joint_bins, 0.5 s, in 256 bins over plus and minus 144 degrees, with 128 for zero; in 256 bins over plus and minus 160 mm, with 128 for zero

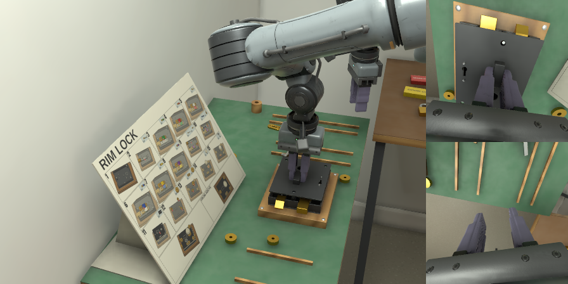R joints 75 76 -123 140 -58 -37 -58, 188 -306 132, 0 0 -100, 38 -93 0, 40. L joints 71 4 -114 100 -68 -23 96, 288 -20 74, 1 -1 -100, 100 0 1, 16. Torso joints 594. Base. Camera 124 1078 826, 27 -81 -52, -95 -31 -2

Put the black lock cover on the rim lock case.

128 128 128 128 128 128 128 108 127 128 127 127 129 128 127 0 128 128 128 128
